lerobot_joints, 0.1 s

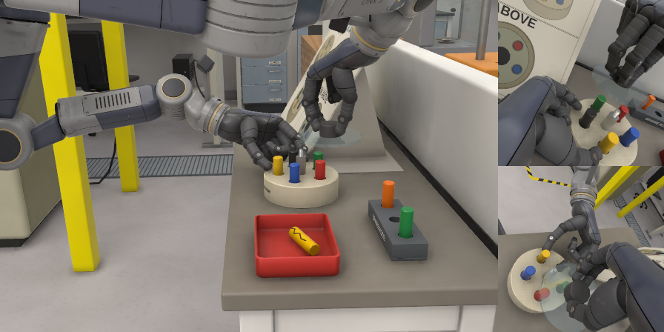R joints 3 80 -78 38 111 -89 -89, 539 25 116, 1 0 -100, -54 84 0, 25, tips 15 28 124, 24 67 125, 6 68 125, -10 43 56, -22 42 51. L joints 13 -10 -12 107 42 -42 21, 477 73 46, 31 -80 -51, -94 -34 -3, 38, tips 17 -10 124, 14 -83 125, 6 -44 74, -10 -40 66, -21 -39 59. Torso joints 651. Base. Camera 302 -734 332, 13 93 -34, 99 -15 -3
{"right_j1.pos": 3.3, "right_j2.pos": 80.5, "right_j3.pos": -77.6, "right_j4.pos": 38.4, "right_j5.pos": 111.2, "right_j6.pos": -88.9, "right_j7.pos": -89.1, "right_grip.pos": 26, "right_thumb_x.pos": 15.0, "right_thumb_y.pos": 27.6, "right_thumb_z.pos": 123.8, "right_index_x.pos": 23.9, "right_index_y.pos": 67.1, "right_index_z.pos": 125.0, "right_middle_x.pos": 5.6, "right_middle_y.pos": 68.4, "right_middle_z.pos": 125.2, "right_ring_x.pos": -10.1, "right_ring_y.pos": 42.6, "right_ring_z.pos": 55.8, "right_little_x.pos": -21.9, "right_little_y.pos": 41.7, "right_little_z.pos": 51.0, "left_j1.pos": 13.4, "left_j2.pos": -10.3, "left_j3.pos": -11.9, "left_j4.pos": 106.8, "left_j5.pos": 41.9, "left_j6.pos": -41.6, "left_j7.pos": 20.6, "left_grip.pos": 40, "left_thumb_x.pos": 17.3, "left_thumb_y.pos": -10.2, "left_thumb_z.pos": 124.0, "left_index_x.pos": 14.3, "left_index_y.pos": -83.2, "left_index_z.pos": 125.1, "left_middle_x.pos": 6.2, "left_middle_y.pos": -43.9, "left_middle_z.pos": 74.1, "left_ring_x.pos": -9.6, "left_ring_y.pos": -40.4, "left_ring_z.pos": 65.8, "left_little_x.pos": -21.1, "left_little_y.pos": -38.6, "left_little_z.pos": 59.4, "t1.pos": 651.3, "forward.pos": 0.0, "left.pos": 0.0, "turn_left.pos": 0.0}

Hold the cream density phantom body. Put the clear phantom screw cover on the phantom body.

{"right_j1.pos": 1.9, "right_j2.pos": 80.4, "right_j3.pos": -77.8, "right_j4.pos": 39.6, "right_j5.pos": 111.3, "right_j6.pos": -93.4, "right_j7.pos": -93.8, "right_grip.pos": 11, "right_thumb_x.pos": 17.0, "right_thumb_y.pos": 50.6, "right_thumb_z.pos": 115.7, "right_index_x.pos": 21.9, "right_index_y.pos": 57.1, "right_index_z.pos": 122.0, "right_middle_x.pos": 5.8, "right_middle_y.pos": 55.4, "right_middle_z.pos": 120.2, "right_ring_x.pos": -10.7, "right_ring_y.pos": 42.1, "right_ring_z.pos": 56.4, "right_little_x.pos": -21.3, "right_little_y.pos": 41.3, "right_little_z.pos": 51.4, "left_j1.pos": 13.3, "left_j2.pos": -10.4, "left_j3.pos": -12.0, "left_j4.pos": 105.2, "left_j5.pos": 41.3, "left_j6.pos": -40.9, "left_j7.pos": 19.6, "left_grip.pos": 39, "left_thumb_x.pos": -3.2, "left_thumb_y.pos": -12.4, "left_thumb_z.pos": 121.5, "left_index_x.pos": 11.0, "left_index_y.pos": -85.5, "left_index_z.pos": 124.7, "left_middle_x.pos": 6.2, "left_middle_y.pos": -43.9, "left_middle_z.pos": 74.2, "left_ring_x.pos": -10.4, "left_ring_y.pos": -39.9, "left_ring_z.pos": 65.5, "left_little_x.pos": -20.8, "left_little_y.pos": -38.6, "left_little_z.pos": 59.4, "t1.pos": 650.5, "forward.pos": 0.0, "left.pos": 0.0, "turn_left.pos": 0.0}
